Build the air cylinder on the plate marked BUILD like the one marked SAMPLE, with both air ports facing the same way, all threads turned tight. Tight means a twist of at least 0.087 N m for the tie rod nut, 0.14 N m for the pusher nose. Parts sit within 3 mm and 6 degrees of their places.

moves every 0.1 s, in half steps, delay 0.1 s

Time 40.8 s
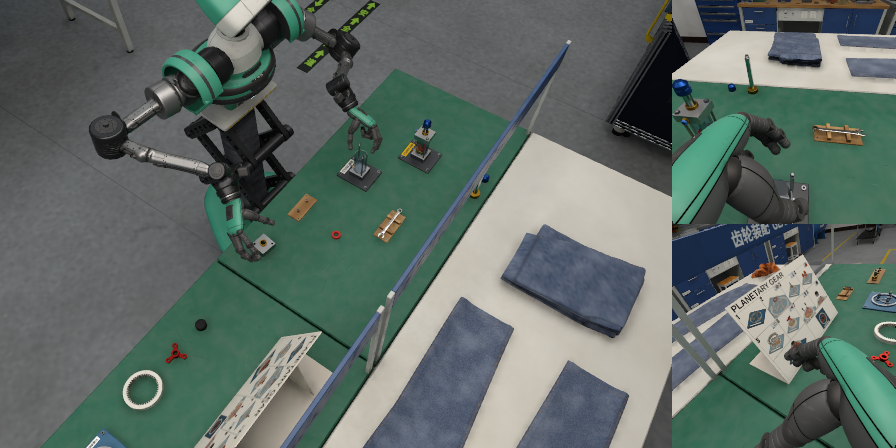C557 R454826445571567478470500405096t515488623i521606624m504606625r487607622l472604602e347791506 L529853553492582443402503518061t515491624i523416626m506415626r490460566l478460559e515842665

B536476456
B535476456
B533478459
B529481465
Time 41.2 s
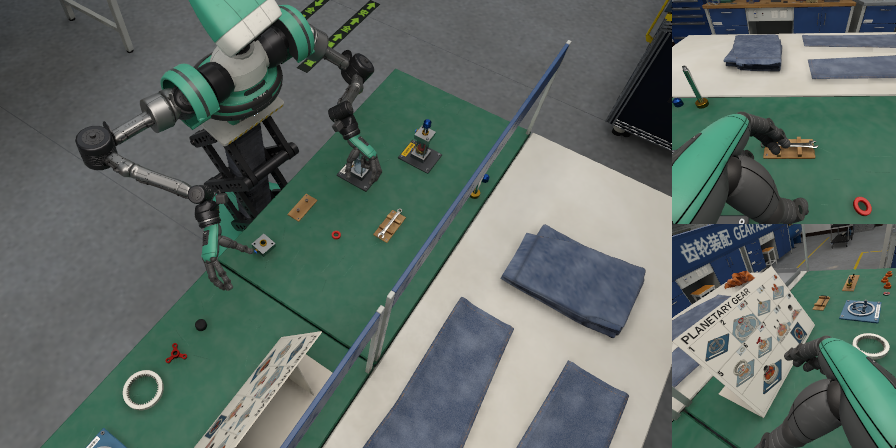C557 R438827423567567469458500409096t515488623i521606624m504606625r487607622l472604602e340791498 L526854520484582445405502530061t515491624i523416626m506415626r490460566l478460559e527842635

B522485473
B514491483
hold
hold
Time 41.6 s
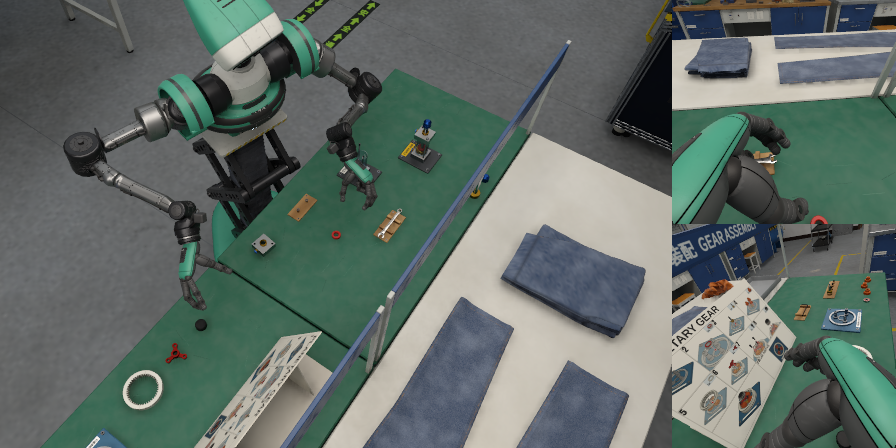C557 R425827410565567464451501413096t515488623i521606624m504606625r487607622l472604602e334791494 L522854499480582447408502538061t515491624i523416626m506415626r490460566l478460559e532842614

hold
hold
hold
hold
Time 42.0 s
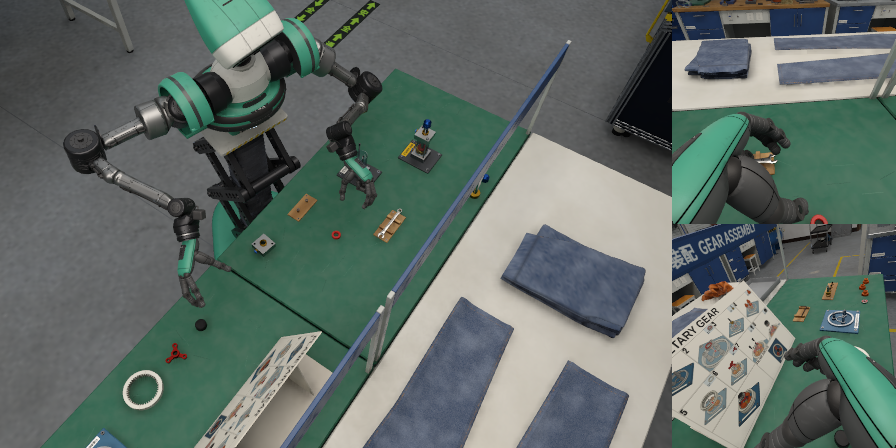C557 R425826411565567463450500413096t515488623i521606624m504606625r487607622l472604602e334791494 L522854501480582446408502538061t515491624i523416626m506415626r490460566l478460559e532842614

hold
hold
hold
hold
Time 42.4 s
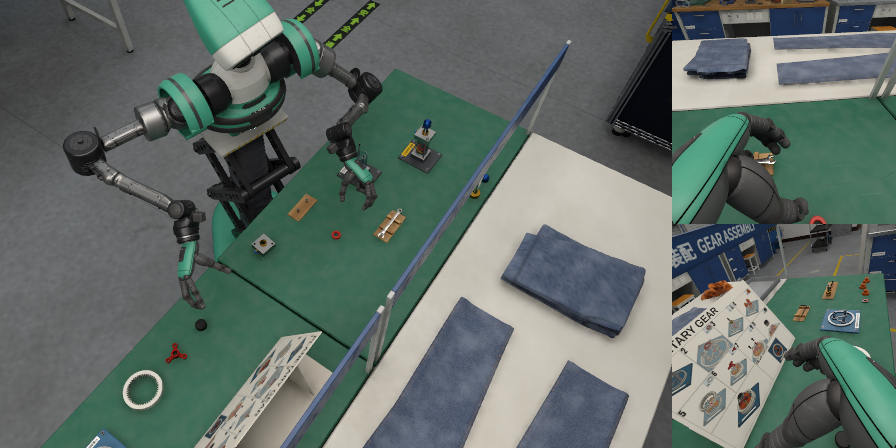C557 R425827411565567463450500413096t515488623i521606624m504606625r487607622l472604602e334791494 L522854500480582447408502538061t515491624i523416626m506415626r490460566l478460559e532842614

hold
Lt500502500i499496500m500507498
Lt500509501i497489501m499522488
Lt500516500i494484500m499538466
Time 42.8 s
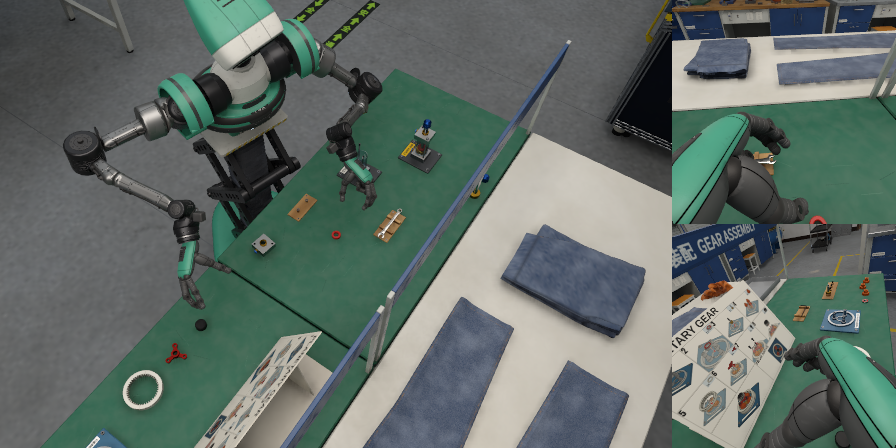C557 R425827411565567463450500413096t515488623i521606624m504606625r487607622l472604602e334791494 L522854500480582447408502538061t515492624i523414626m506419624r490460566l478460559e532842614

Lt500518499i494483498m500532459
Li495490497m501517466
Lt500506498m501505483
Lm500502493
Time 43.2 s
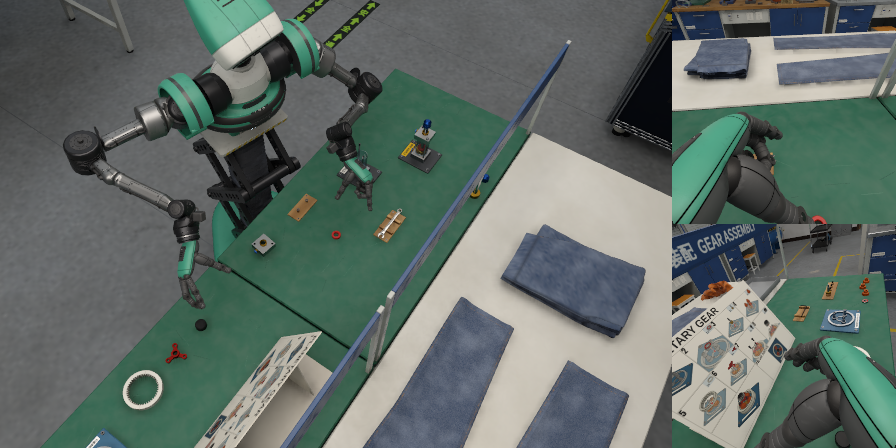C557 R425827411565567463450500413096t515488623i521606624m504606625r487607622l472604602e334791494 L522854500480582447408502538070t515511623i516396624m506456581r490460566l478460559e532842614

Lm500500495
hold
Lt500498501i500501501
Lt500488502i500513502
